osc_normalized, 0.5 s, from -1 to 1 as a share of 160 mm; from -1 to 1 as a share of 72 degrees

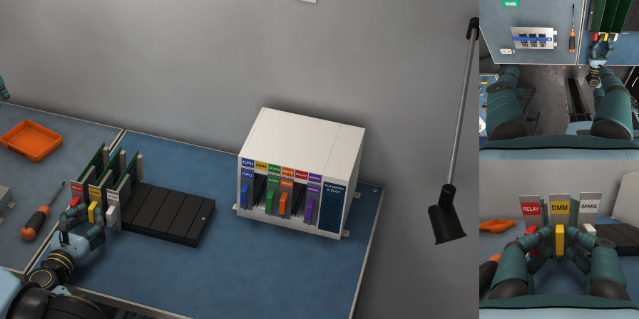R 555 -8 946, 100 0 0, 0 -100 -3, 19, tips 18 -18 131, 19 17 131, -19 17 131, -19 -18 131. L 517 198 1267, 0 0 -100, 0 -100 0, 112, tips 19 66 131, 19 -66 131, -19 -66 131, -19 66 131. Base. Camera -525 -669 2197, 72 21 -66, 30 -95 2

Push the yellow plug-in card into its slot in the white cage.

[0.017, 0.000, -0.001, -0.002, -0.001, -0.001, 0.89, 0.003, 0.050, -0.009, 0.000, -0.066, -0.014, 0.000, -0.051, -0.012, 0.000, 0.082, -0.015, 0.000, 0.000, 0.000, 0.000, 0.000, 0.000, -1.00, 0.000, 0.000, 0.000, 0.000, 0.000, 0.000, 0.000, 0.000, 0.000, 0.000, 0.000, 0.000, 0.000, 0.000, 0.000]
